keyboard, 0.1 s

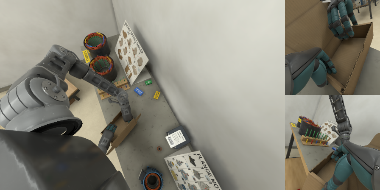R -220 839 68, 0 91 40, 40 -37 84, 89, tips 14 -17 121, 21 87 125, 4 87 126, -12 88 121. L -111 889 160, 2 100 -5, -29 5 95, 1, tips -12 -32 117, 20 -44 119, 4 -53 121, -11 -67 121. Base. Head 55 69. Camera 931, 0 93 36, 100 0 0

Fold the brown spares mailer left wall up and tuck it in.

R> x15 thumb 1 -1 0 L> x1
